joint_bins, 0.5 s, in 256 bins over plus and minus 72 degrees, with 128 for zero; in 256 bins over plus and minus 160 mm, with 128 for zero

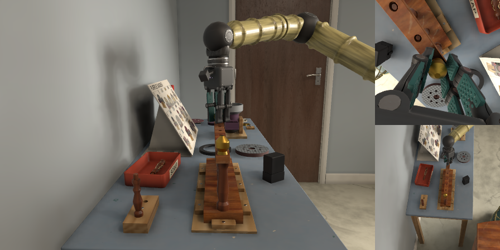R joints 135 42 54 102 121 81 10, 725 -219 172, 0 0 -100, 61 -79 0, 24. Torso joints 439. Camera 759 611 321, 7 -98 -21, -100 -7 -3

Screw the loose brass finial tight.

138 121 112 128 137 119 225 42 129
